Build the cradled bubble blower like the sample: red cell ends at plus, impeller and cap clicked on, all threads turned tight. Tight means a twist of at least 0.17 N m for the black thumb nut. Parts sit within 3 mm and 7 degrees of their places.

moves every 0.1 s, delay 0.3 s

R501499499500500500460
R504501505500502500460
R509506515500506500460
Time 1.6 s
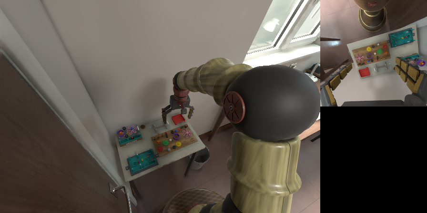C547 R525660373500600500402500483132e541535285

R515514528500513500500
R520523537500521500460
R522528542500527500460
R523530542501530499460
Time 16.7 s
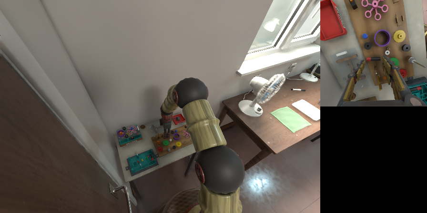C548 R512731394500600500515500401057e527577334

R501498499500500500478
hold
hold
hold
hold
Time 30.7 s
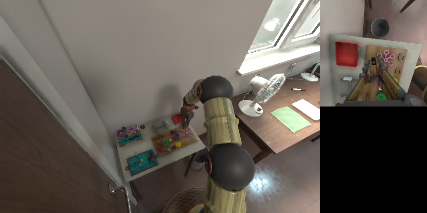C548 R545723404500600501552500415013e544572333

R463492461500503501500
R463492461499503500500
R463493461499503500500
R463494461499502501500
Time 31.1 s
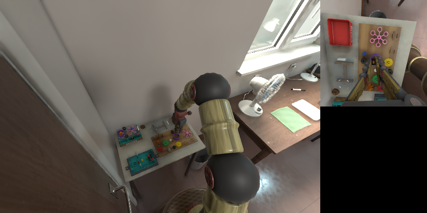C548 R529720388500600500550500413013e536565325

R463493462500502501500
R463492462500503501500
R464493461499503501500
R464493461499503501500
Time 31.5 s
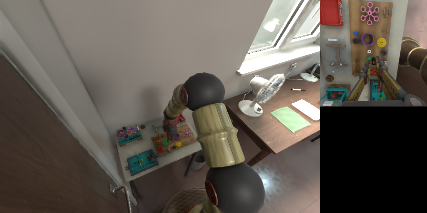C547 R513717372501600501546500411013e528559316

R463493462499503501500
R463494462
R463498462499502501500
R465504463499502501500
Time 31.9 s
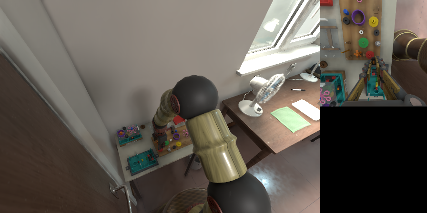C547 R500715358501600501543500410013e522556309

R470516468
R477526476499501501500
R487526486
R495520494
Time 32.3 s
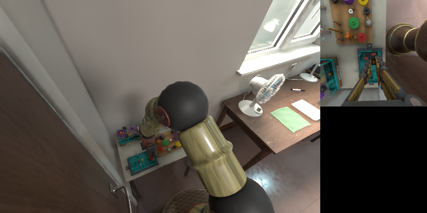C547 R484715343501600501540500408013e514554301

R500510498
R501502500
hold
hold
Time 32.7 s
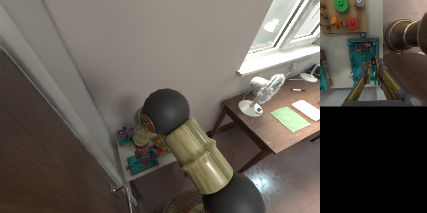C547 R478726336500600499539499408013e506561303

hold
hold
hold
R502498500
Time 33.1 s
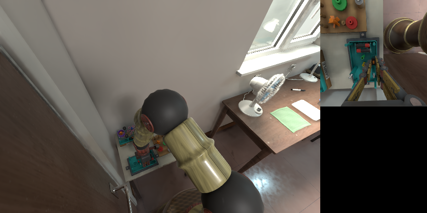C547 R478726336500600500539500408013e505561303

hold
hold
hold
R501501499498500497500
R501503499497500495500
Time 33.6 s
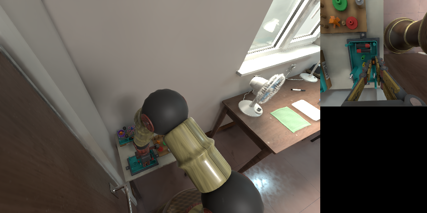C547 R478726336500600500539500408013e506561303

R501503500496500494500
R501503500497500495500
R501503500
R501503499
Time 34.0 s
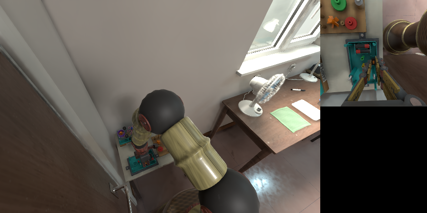C547 R478727336506600496539494408013e503563305

R501501499500500500500
R500500499
R500500500
R499500501
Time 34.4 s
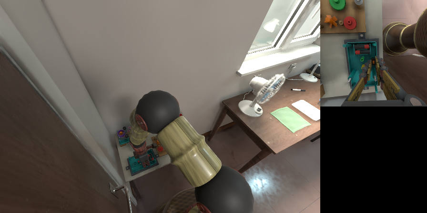C547 R478729336508599494539491408013e502565306

R498500502
R498500502
R498500500
hold
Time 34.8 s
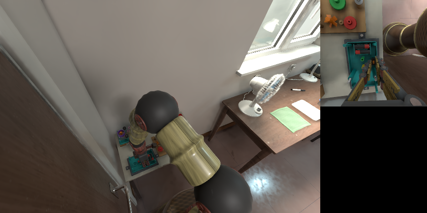C547 R477729337509599494539491408013e501566307

R499501499
R499501499501500502500
R501501499502500503500
R502501499503500504500
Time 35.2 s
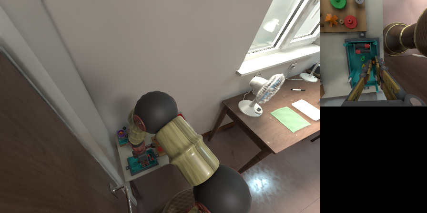C547 R477729337509599494539491408013e500566307

R503502498504500506500
R504501498504500506500
R503500498502500504500
hold
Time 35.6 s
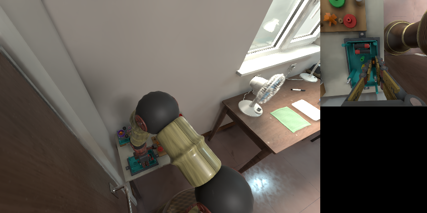C547 R477731336504600498539497408013e502565306

R502500499500500500500
hold
hold
R502500499500500500510
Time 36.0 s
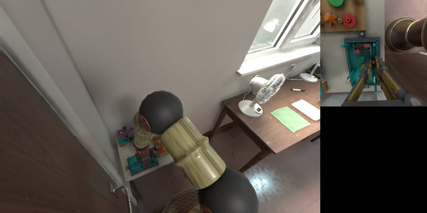C547 R478731336500600500539500408013e503565306

hold
hold
hold
hold
R502500497
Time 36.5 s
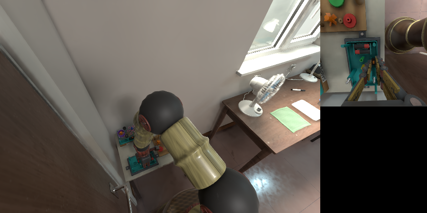C547 R478731336500600500540500408015e504565306

hold
hold
hold
R502489500
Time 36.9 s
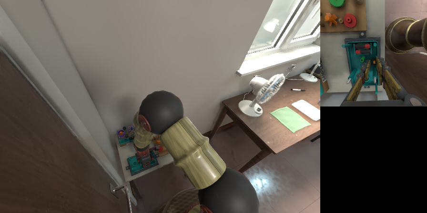C547 R478731336500600500540500408022e504565305

R503478503500501500493
R505468514
R507466525500500500500
R509473537
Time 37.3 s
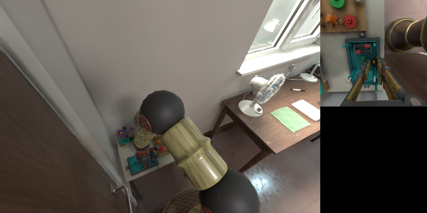C547 R478728336500600500539500408023e504564305

R511484545
R513494548
R512498548
R513501547
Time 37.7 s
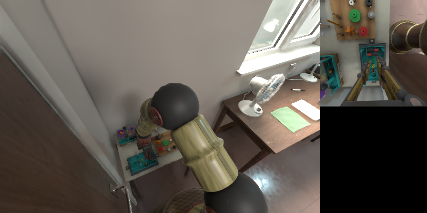C547 R481717349499600500539500408017e511557304

R513502547
R513504545
R511506540
R508507529501499500500
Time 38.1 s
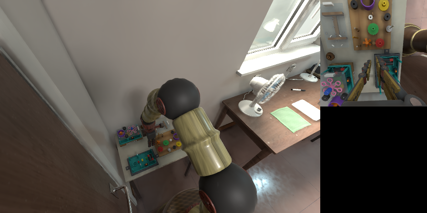C547 R486717371500600499539500408016e515563316

R505507516
R503504506
hold
hold
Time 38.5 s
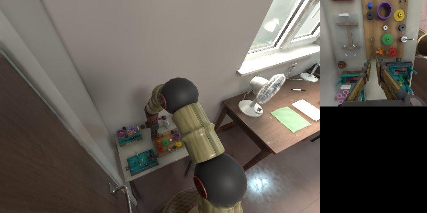C548 R489720384500600499540499408016e516569323

hold
hold
hold
R500505498
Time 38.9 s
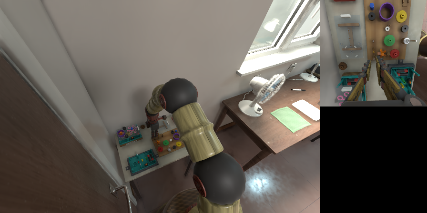C547 R490721385500600500540500408016e516569324

R500512498
R501516498
R501514499
R501510499
R501506499
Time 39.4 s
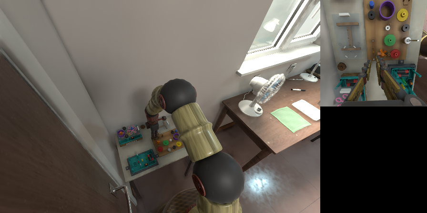C547 R489724384500600500540500408016e515572326

R501502500
hold
hold
R501498499500500500484
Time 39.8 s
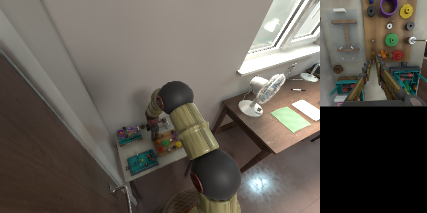C548 R489729384500600500540500408016e514575327

hold
hold
hold
hold
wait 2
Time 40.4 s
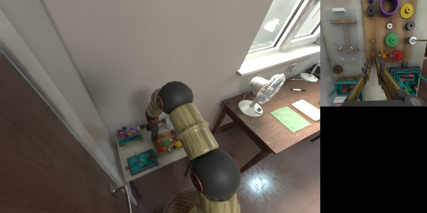C548 R489729384500600500540500408011e514575328

hold
hold
hold
hold
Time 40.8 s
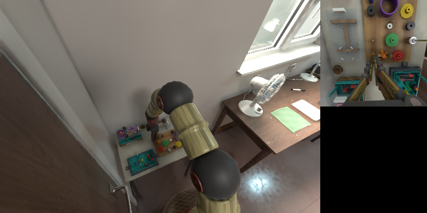C548 R489729384500600500540500408004e514575328

hold
R501490499
R501482499
R500475499
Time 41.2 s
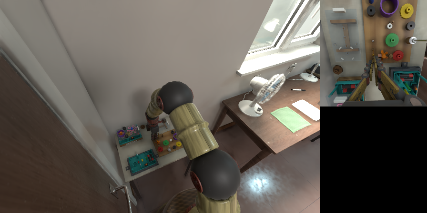C548 R489729384500600500540500408003e514575328

R499475495
R491477482
R483480468
R476483457
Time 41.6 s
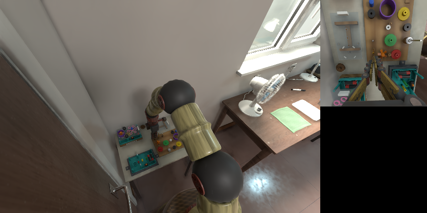C548 R489722384500600500540500408003e516569324

R474486453
R474488452
R474489452
R474491452
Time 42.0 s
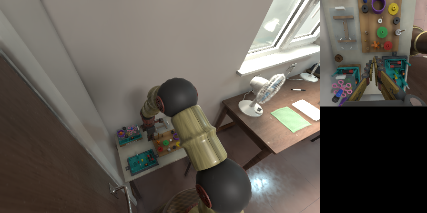C548 R483715373500600501540500408003e513563315

R474495453
R478505460
R483515468
R491520482
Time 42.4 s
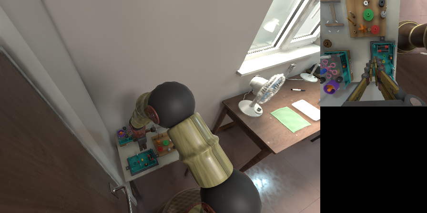C547 R470711351500600501540500408003e507556301

R497519493
R501510499
hold
hold
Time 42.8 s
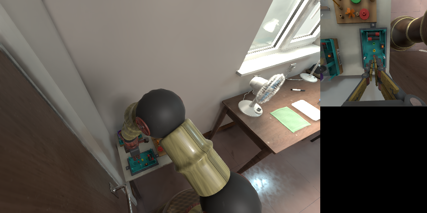C547 R464716340501600500540500408003e503559300

hold
R501499499
hold
R501501499
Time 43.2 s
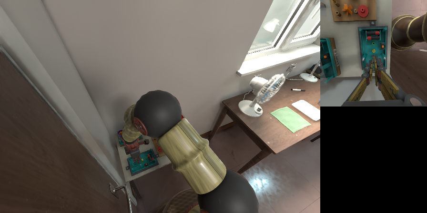C547 R464719340500600500540500408003e502560301

R500503498
R500506497
R501508498
R501510499
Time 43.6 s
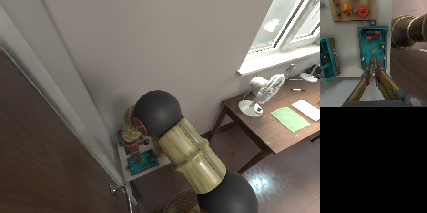C547 R464720340500600500540500408003e501560301

R501510499
R501508499
R501503499
hold
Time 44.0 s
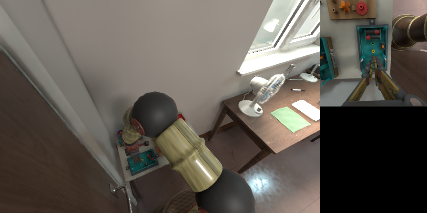C547 R464724339500600500540500408003e499564303

hold
R501500499500500500510
R501500499500500500507
hold
